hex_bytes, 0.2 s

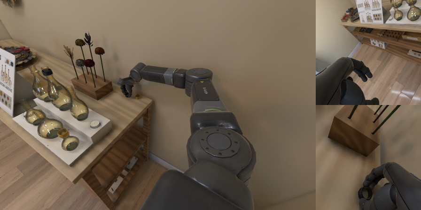R -154 517 659, 0 100 0, -71 0 70, 25, tips 15 27 124, 24 66 125, 6 68 125, -9 40 61, -21 40 54. L -520 258 -180, 0 100 0, 57 0 -82, 44, tips 15 -17 124, 24 -77 125, 6 -76 125, -10 -40 66, -21 -39 59. Base. Head -57 40. Camera 1336, 5 67 74, 100 -7 0

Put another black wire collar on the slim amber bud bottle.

7FD80B71F800800800E227F27AB81C80382780E80182880E8018007F08018077F28008008008008008008A2800800800800800800800800800800800800800800800800800800800800
